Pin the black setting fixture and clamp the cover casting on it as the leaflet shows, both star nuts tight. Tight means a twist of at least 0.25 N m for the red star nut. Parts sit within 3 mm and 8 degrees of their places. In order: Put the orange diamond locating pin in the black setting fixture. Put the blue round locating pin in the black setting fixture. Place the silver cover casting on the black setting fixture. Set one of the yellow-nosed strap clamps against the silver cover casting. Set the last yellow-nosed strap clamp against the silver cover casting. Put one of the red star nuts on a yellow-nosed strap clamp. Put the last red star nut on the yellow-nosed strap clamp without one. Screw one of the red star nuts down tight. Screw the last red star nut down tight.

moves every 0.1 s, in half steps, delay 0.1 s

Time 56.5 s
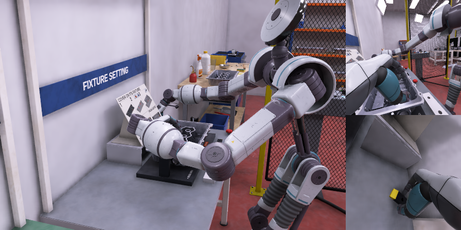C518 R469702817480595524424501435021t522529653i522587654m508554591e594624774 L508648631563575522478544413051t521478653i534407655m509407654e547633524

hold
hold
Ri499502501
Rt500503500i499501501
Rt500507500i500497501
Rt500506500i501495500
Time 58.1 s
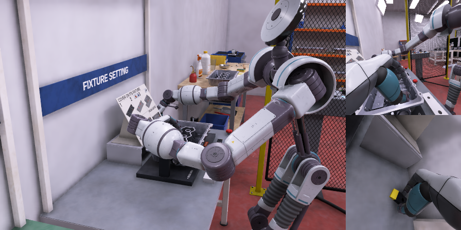C518 R468703817480595524424500436015t521532653i523581655m508554592e592625773 L508648631563575522478544413051t521478653i534407655m509407654e547633524

Rt501514497m500500496
Rm500500496
Rm500500496
Rm500500496
hold
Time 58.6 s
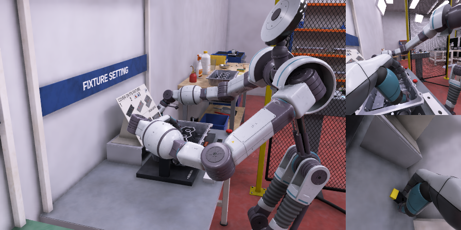C518 R468703817480595524424500436013t521534653i523581655m509554585e592625773 L508648631563575522478544413051t521478653i534407655m509407654e547633524

Rm500500496
R502502500
R502488500
R500470500m500501498
R500444500500502500500
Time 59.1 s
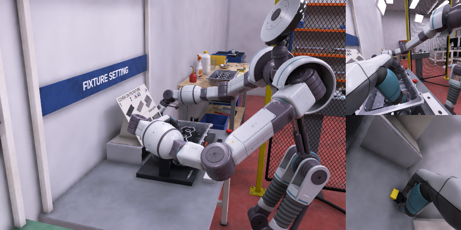C518 R468702817481595525424501436013t521534653i523580655m509554580e593624774 L508648631563575522478544413051t521478653i534407655m509407654e547633524

R503424496500504500500
R507406495500510500500
R511398492500518500500e547436544
R512394490498522500500e550426543
R514394490498522500500e544424538
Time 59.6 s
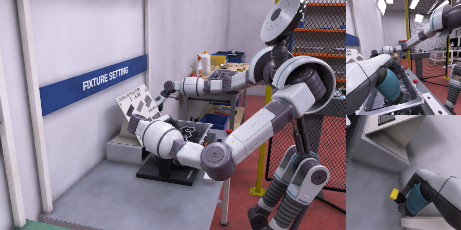C518 R469682816483595527418501442014t521533653i523580655m509555579e602614782 L508647631563575522478544413051t521478653i534407655m509407654e547633524

R516396488500522502500e547416536
R523402484500522502500e545404536 L500500500
R530422479498520500500e544398530
R534442477498518500500
R532452477498516500500
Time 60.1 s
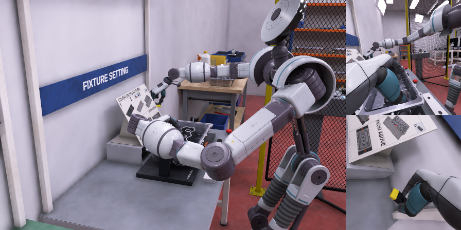C518 R475656812488595530408501460014t521533653i523580655m509555579e614589791 L508647631563575522478544413051t521478653i534407655m509407654e547633525

R535458473500516500500e515342505
R544466469500516500500e513342496
R552468468498518500500e520366489
R563476464498520500500e523382484
R576476458498522500500e530386479
